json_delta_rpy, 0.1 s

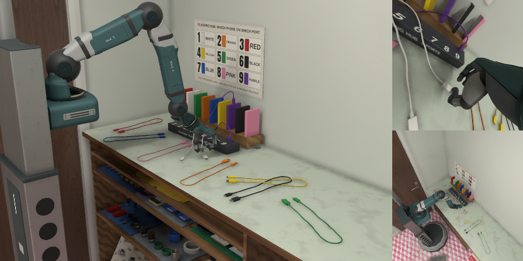R 568 -133 30, 3 -1 -100, 96 -28 4, 10, tips 17 28 106, 18 64 108, 6 43 74. Base. Camera -550 -1573 732, 56 76 -32, 80 -60 -1

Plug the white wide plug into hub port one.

{"arm": {"position": {"x": 1.2, "y": 2.9, "z": -6.2}, "rotation": {"roll": 0.0, "pitch": 0.0, "yaw": 0.3}}}
